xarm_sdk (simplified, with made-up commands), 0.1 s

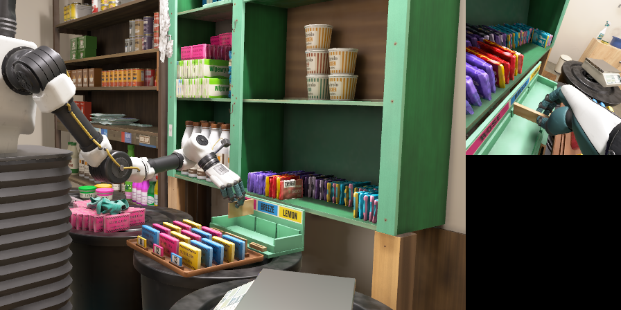R 604 -366 758, 33 -10 -94, -18 -98 4, 1, tips 15 40 124, 24 55 125, 5 56 125, -10 42 56, -22 42 51. Base. Camera -635 -1417 1087, 75 65 -11, 66 -75 2
arm.set_servo_cartesian([603.7, -365.6, 757.6, 177.3, -19.9, -9.3])
arm.set_gripper_position(6)
arm.move_thumb(14.7, 40.0, 124.0)
arm.move_index(24.0, 55.4, 124.9)
arm.move_middle(5.3, 55.9, 124.7)
arm.move_ring(-10.5, 42.4, 55.7)
arm.move_little(-22.1, 41.8, 50.9)
base.move(0.0, 0.0, 0.0)

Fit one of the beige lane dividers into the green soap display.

arm.set_servo_cartesian([611.0, -367.1, 753.4, 177.3, -19.9, -10.8])
arm.set_gripper_position(0)
arm.move_thumb(18.0, 60.2, 115.5)
arm.move_index(21.7, 45.1, 120.5)
arm.move_middle(5.1, 46.8, 120.1)
arm.move_ring(-10.7, 42.7, 55.5)
arm.move_little(-21.6, 41.8, 50.9)
base.move(0.1, 0.1, 0.0)
